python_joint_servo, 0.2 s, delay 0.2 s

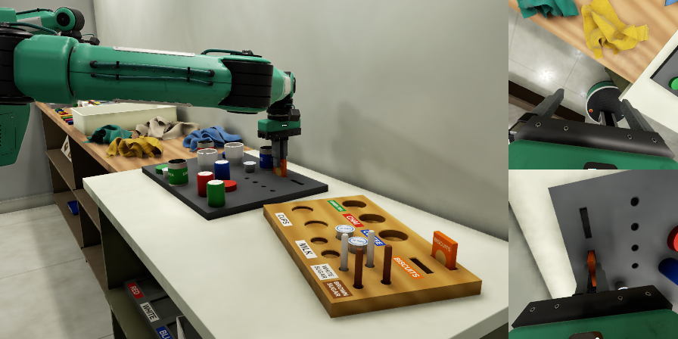R joints 82 46 -88 74 -95 84 -41, 699 -366 54, 0 0 -100, -94 35 0, 10. L joints 105 58 -92 113 102 -97 56, 517 288 241, 0 0 -100, 0 -100 0, 110. Torso joints 585. Base. Camera -272 -1045 378, 75 60 -28, 62 -79 -2
right.servo_j([1.423, 0.796, -1.536, 1.286, -1.653, 1.471, -0.723])
right.gripper.move(0.010)
left.servo_j([1.835, 1.018, -1.607, 1.981, 1.773, -1.687, 0.972])
left.gripper.move(0.110)
torso.move(0.585)
base.move(0.000, 0.000, 0.000)

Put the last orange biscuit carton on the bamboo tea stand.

right.servo_j([1.438, 0.800, -1.531, 1.294, -1.647, 1.490, -0.720])
right.gripper.move(0.008)
